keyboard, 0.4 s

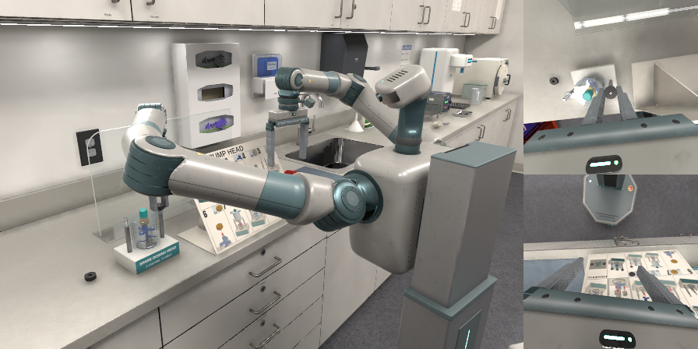R 86 380 1219, 0 100 0, -79 0 -61, 128. L -298 461 1028, 0 100 0, 65 0 76, 28. Base. Camera 615, 0 34 94, 100 0 0

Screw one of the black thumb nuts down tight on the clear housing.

L> r1 z15
